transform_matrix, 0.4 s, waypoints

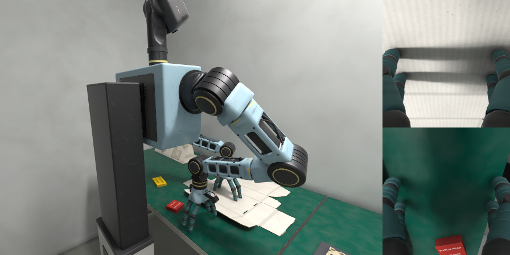R 165 -68 847, 0 0 -100, -100 -1 0, 112, tips 19 -65 132, 19 66 131, -19 66 131, -19 -68 131. L 416 2 834, 0 0 -100, -1 100 0, 112, tips 19 66 131, 19 -66 131, -19 -66 131, -19 67 131. Base. Camera -298 -567 1337, 64 75 -19, 76 -65 -2
right matrix: 0.013 -1.000 0.001 0.165 -1.000 -0.013 -0.002 -0.068 0.002 -0.001 -1.000 0.847; gripper: 0.112; thumb: 0.019 -0.065 0.132; index: 0.019 0.066 0.131; middle: -0.019 0.066 0.131; ring: -0.019 -0.068 0.131
left matrix: -1.000 -0.011 0.004 0.416 -0.011 1.000 0.001 0.002 -0.004 0.001 -1.000 0.834; gripper: 0.112; thumb: 0.019 0.066 0.131; index: 0.019 -0.066 0.131; middle: -0.019 -0.066 0.131; ring: -0.019 0.067 0.131
base: 0.000 0.000 0.000

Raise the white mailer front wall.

right matrix: 0.012 -0.993 0.119 0.189 -1.000 -0.012 -0.001 -0.067 0.002 -0.119 -0.993 0.848; thumb: 0.019 -0.066 0.131; ring: -0.019 -0.066 0.132
left matrix: -1.000 -0.002 -0.005 0.415 -0.002 1.000 0.002 0.003 0.005 0.002 -1.000 0.823; gripper: 0.102; thumb: 0.019 0.061 0.133; index: 0.019 -0.064 0.132; middle: -0.019 -0.064 0.133; ring: -0.019 0.060 0.133
